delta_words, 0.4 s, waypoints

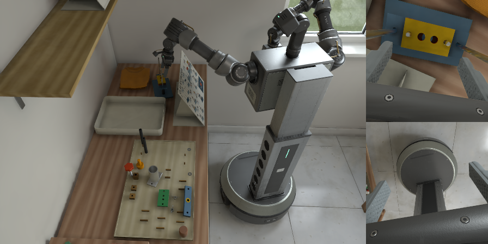R 529 1069 1514, 0 100 0, 98 0 22, 110. L -148 1109 1492, -25 97 -5, -20 0 98, 91. Base. Camera 2063, -2 73 68, 100 2 0

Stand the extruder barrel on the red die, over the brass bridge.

R right 0 L right 1 up 97 near 12 cw 1
